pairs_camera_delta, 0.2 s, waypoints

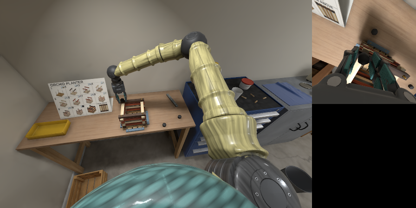R -265 -39 876, 0 69 72, 94 -24 23, 40. Base. Head -27 46. Camera 782, 0 -69 -72

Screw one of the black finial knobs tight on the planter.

position x=+0 y=+1 z=+0 rotation rx=+0.0 ry=-20.5 rz=-21.3 grip=-40 | base forward=+0 left=+0 turn_left=+0.0
